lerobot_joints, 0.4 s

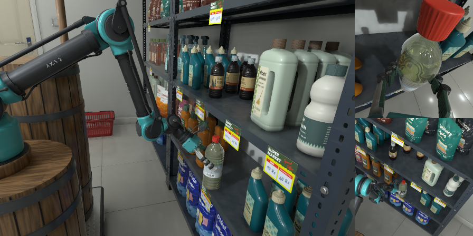R joints -102 61 162 -41 54 -124, 182 735 622, 39 68 -62, 87 -50 0, 69. Camera 937 311 1130, -89 29 -34, 29 95 4
{"j1.pos": -102.1, "j2.pos": 60.9, "j3.pos": 161.7, "j4.pos": -40.8, "j5.pos": 54.2, "j6.pos": -124.3, "grip.pos": 59}

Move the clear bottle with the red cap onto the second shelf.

{"j1.pos": -101.0, "j2.pos": 64.6, "j3.pos": 154.0, "j4.pos": -40.1, "j5.pos": 53.4, "j6.pos": -125.4, "grip.pos": 52}
